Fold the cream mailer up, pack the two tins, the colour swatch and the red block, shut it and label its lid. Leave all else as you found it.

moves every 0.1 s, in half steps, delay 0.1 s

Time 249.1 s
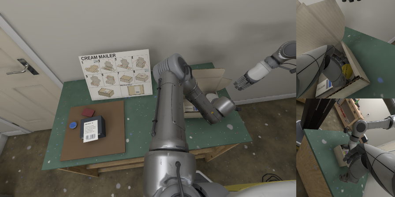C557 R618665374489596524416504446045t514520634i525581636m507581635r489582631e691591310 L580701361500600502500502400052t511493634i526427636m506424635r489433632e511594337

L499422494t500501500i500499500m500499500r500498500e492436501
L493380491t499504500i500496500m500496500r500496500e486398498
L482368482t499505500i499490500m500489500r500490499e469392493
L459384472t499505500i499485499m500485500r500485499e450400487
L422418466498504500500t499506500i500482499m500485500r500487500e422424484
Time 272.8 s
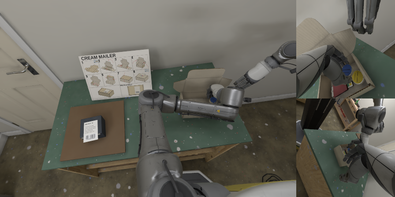C557 R619665374489596524416504446045t514520634i525581636m507581635r489582631e691590310 L580680362500600502500502400037t513482634i525430635m507429635r489435632e491632327

Lt500480496
Lt500480496
Lt499480496
L498512498t499481496
L498540498t499481496
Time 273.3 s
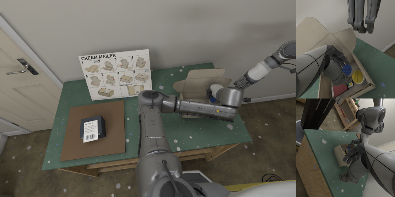C557 R618665374489596524416504446045t514520634i525581636m507581635r489582631e691590310 L580681362500600502501502400037t513482634i525430635m507429635r489435632e490632327

L498560498t499480496
L498566496t499480496e504528485
L500554496t499480496e505520489
L498536498t499480496
L498518498t499480496
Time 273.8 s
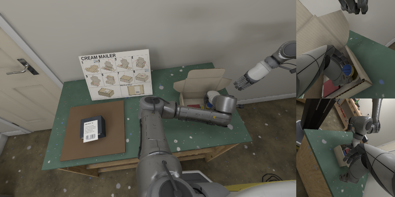C557 R618665374489596524416504446045t514520634i525581636m507581635r489582631e691590310 L580695361500600502501502400037t513482634i525430635m507429635r489435632e491638324

Lt499480496
Lt499480496
L498498498t499480496
Lt499481496
Lt499490499i499505499m500503499
L498500498t500500501i500501500m500501500
L498498498t500501500i500499500m500499500r500499500
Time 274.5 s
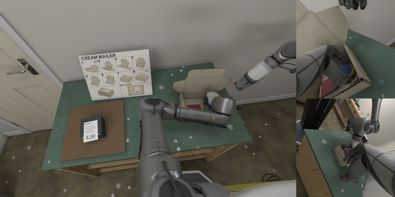C557 R618665374489596524416504446045t514520634i525581636m507581635r489582631e691590310 L580697362500600502501502400038t513483634i525429635m507428635r489435632e491640323

L498496498
L498464496t500500499i500499500m500499500r500498500
L495410492i500499500m500499500r500498500e494460521
L483388488500508502500t499504500i500495500m500495500r500495500e475442527
L460398484502524504500t500502500i500491500m500491500r500491500e444440518
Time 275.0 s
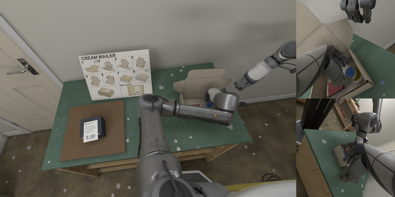C557 R618665374489596524416504446045t514520634i525581636m507581635r489582631e691590310 L578682361500600503498503400043t513485634i525426635m507426636r488432632e488633327

L436426481505540506500t500499500i500492500r500489500e406440504
L415454477505556506500t501497500r500489500
L405474474505564508500t501496501r500492500
L401480475507568507500t501496501e358436451
L399482475507568505500t500497500e365428438
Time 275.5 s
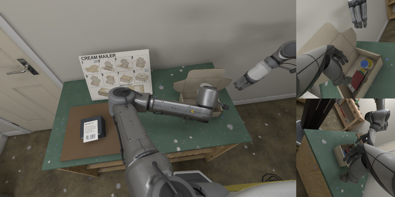C557 R618665374489596524416504446045t514520634i525581636m507581635r489582631e691590310 L559670356497600509455507411049t513483634i525419635m507418636r488418632e463621324

L399482475505568506500e374418429
L397484481505568508500e391406427
L396488489505566508500e414396431
Re495500509 L401490495505564506500e439384442
L410492502504558504500e470370463
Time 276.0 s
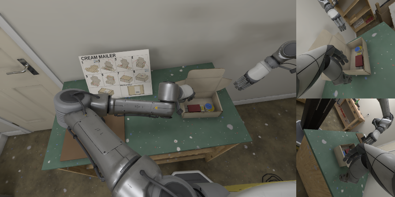C557 R618664374489596524416504446045t514520634i525581636m507581635r489582631e691590310 L529666352499598518408506462047t513481634i525418635m507418636r488417632e428591303

L418494507502552504500e505358487
L441492511502540504500
L459492515502526504500e542398520
L471494513502520504500e536438520
L477496509502518504500e513484509
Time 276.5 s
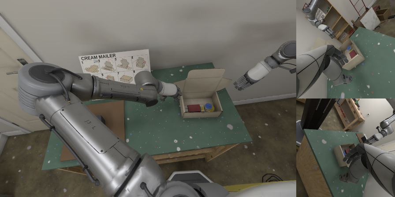C557 R618665374489596524416504446045t514520634i525581636m507581635r489582631e691590310 L515665355503598521400505494047t513481634i525418635m507418636r488417632e431566302

L476496505500520504500e490522497
L474496505500522504500
L477496525503536506500
L479498551505554508500
L496496573505564508500e543558562
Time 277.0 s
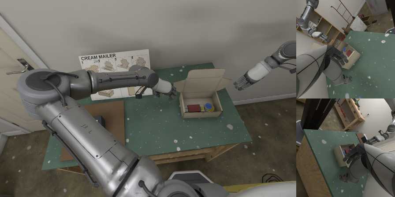C557 R618664374490596524416504446045t514520634i525581636m507581635r489582631e691590310 L509665361506597523402501522047t513481634i525418635m507418636r488417632e430571301

L514496587507564507500
L519496564505546506500
L511498525
hold
hold
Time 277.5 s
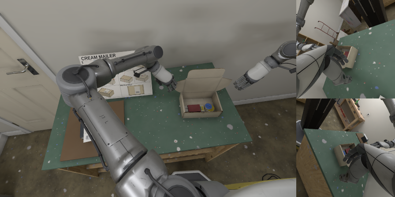C557 R618665374489596524416504446045t514520634i525581636m507581635r489582631e691590310 L511664375511597523418496557047t513481634i525418635m507418636r488417632e440582314

hold
L500500500500500500500
R492500503500498500500 L512500503500504500500t500499500r500501500
R469498511498488498500 L543498509496512502500
R448496518496480498500 L572496514492520503500e575512556
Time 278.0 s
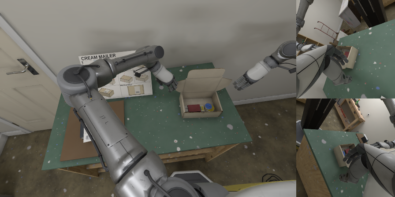C557 R617665374489597524417504444045t514520634i525581636m507581635r489582631e691590310 L513664376512597523420496559046t513481634i525418635m507418636r488418632e441582315

R438498519496480498500 L588498511490522503500e587512559
R437498511494482497500 L579498503490516503500e573518544
R436494501494484497500 L544496495496508500500e541514526
R441494494494486499500 Le513506509
R463494492
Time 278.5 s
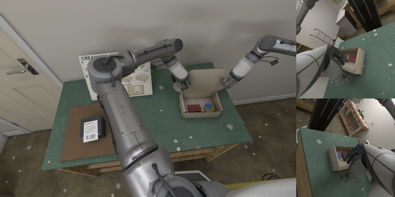C557 R599664378487598515429501430045t514520634i525581636m507581635r489582631e674594325 L531664377512598514429499570046t514480634i525418635m507418636r488418632e458584326

L498498496500500500500
hold
hold
hold
hold
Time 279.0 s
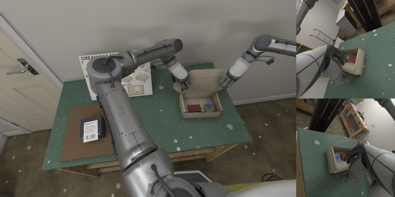C557 R598664378487598515429501429045t514520634i525581636m507581635r489582631e673594326 L531664377512598514429499570046t514480634i525418635m507418636r488418632e458585326

hold
R498498496 L498496496
hold
hold
R493496495496514504500t500501500i500499500 L505498493496484496500i499501500m500501500r500501500
